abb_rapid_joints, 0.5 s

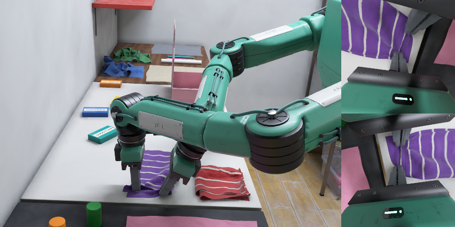R joints 76 -16 -99 60 55 -79 84, 614 223 16, 41 -6 -91, -1 -100 6, 3. L joints 72 29 -82 70 78 -89 -140, 688 206 17, -9 3 -100, 1 100 3, 2. Torso joints 617. Base. Camera 611 1064 570, 0 -93 -38, -100 -1 4
T_ROB_R: MoveAbsJ [75.7,-16.4,-98.9,60.4,55.0,-79.0,83.6], vmax, fine, tool0;
T_ROB_R: g_MoveTo 2.6;
T_ROB_L: MoveAbsJ [72.2,28.7,-81.8,70.1,77.5,-89.2,-139.7], vmax, fine, tool0;
T_ROB_L: g_MoveTo 2.1;
Set_torso [617.0];
Set_base [0.0,0.0,0.0];

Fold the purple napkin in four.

T_ROB_R: MoveAbsJ [75.4,-16.4,-99.0,60.2,55.0,-78.7,83.6], vmax, fine, tool0;
T_ROB_R: g_MoveTo 0.0;
T_ROB_L: MoveAbsJ [72.1,28.7,-81.8,69.9,77.7,-89.2,-140.0], vmax, fine, tool0;
T_ROB_L: g_MoveTo 16.0;
